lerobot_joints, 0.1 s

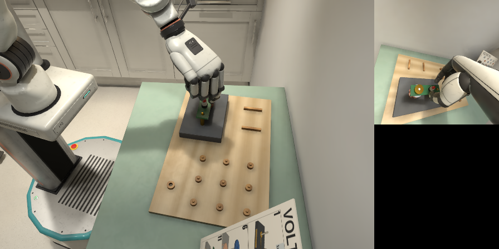R joints -15 11 108 -50 43 53, 662 91 133, 1 -1 -100, 92 -39 1, 17, tips 21 39 176, 22 94 178, 9 62 105, -14 57 94, -31 55 85. Torso joints 501. Camera 829 -446 670, -25 59 -77, 94 33 -5
{"j1.pos": -14.8, "j2.pos": 10.5, "j3.pos": 107.6, "j4.pos": -49.5, "j5.pos": 42.8, "j6.pos": 52.7, "grip.pos": 13, "thumb_x.pos": 20.8, "thumb_y.pos": 39.3, "thumb_z.pos": 176.4, "index_x.pos": 21.7, "index_y.pos": 94.0, "index_z.pos": 177.8, "middle_x.pos": 8.8, "middle_y.pos": 61.5, "middle_z.pos": 105.4, "ring_x.pos": -13.9, "ring_y.pos": 57.3, "ring_z.pos": 93.8, "little_x.pos": -30.6, "little_y.pos": 55.1, "little_z.pos": 84.7, "t1.pos": 501.1}

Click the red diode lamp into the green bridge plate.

{"j1.pos": -14.4, "j2.pos": 11.6, "j3.pos": 108.3, "j4.pos": -50.3, "j5.pos": 41.0, "j6.pos": 54.6, "grip.pos": 11, "thumb_x.pos": 20.8, "thumb_y.pos": 40.3, "thumb_z.pos": 176.4, "index_x.pos": 21.7, "index_y.pos": 93.0, "index_z.pos": 177.8, "middle_x.pos": 7.8, "middle_y.pos": 61.5, "middle_z.pos": 105.4, "ring_x.pos": -14.9, "ring_y.pos": 57.3, "ring_z.pos": 93.8, "little_x.pos": -29.6, "little_y.pos": 55.1, "little_z.pos": 84.7, "t1.pos": 501.0}
